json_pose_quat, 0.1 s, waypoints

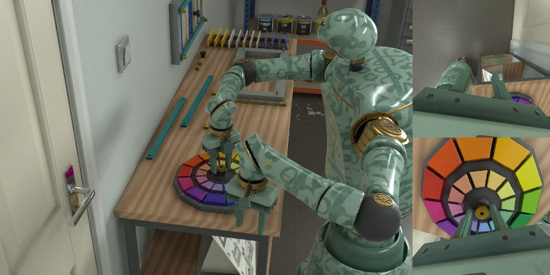R 496 -7 62, -1 0 -100, -89 -46 0, 40. L 432 356 146, 0 0 -100, 87 -49 0, 48. Base. Camera 528 1282 973, 1 -85 -53, -100 -1 -1
{"right": {"position": [0.496, -0.007, 0.062], "rotation": [0.001, 0.855, -0.519, -0.002], "gripper": 0.040}, "left": {"position": [0.432, 0.356, 0.146], "rotation": [0.001, 0.862, 0.506, -0.001], "gripper": 0.048}, "base": [0.000, 0.000, 0.000]}

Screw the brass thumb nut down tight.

{"right": {"position": [0.497, -0.008, 0.063], "rotation": [-0.001, 0.952, -0.305, -0.003]}, "left": {"position": [0.432, 0.356, 0.147]}}
